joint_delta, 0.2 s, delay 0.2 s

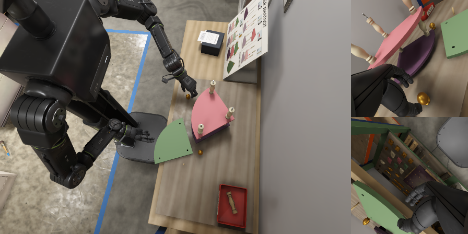R joints -11 34 -76 97 -68 -68 -69, 248 -135 14, 100 -1 9, 9 0 -100, 36, tips 13 15 104, 20 63 105, 5 63 105, -8 33 55, -18 33 50. L joints 19 47 -60 113 17 -50 39, 411 131 72, 0 0 -100, -88 47 0, 42, tips 12 -12 104, 20 -67 106, 5 -67 105, -8 -34 55, -18 -33 50. Torso joints 925. Base. Camera 491 -308 941, -14 32 -94, 98 17 -8

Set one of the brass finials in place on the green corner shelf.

R513500507503516511488487t501516497i500492499m500493498r500501499l500500499 L500501500501501500500501t500501500i500500499m500500500r500500500l500500499 B500500500
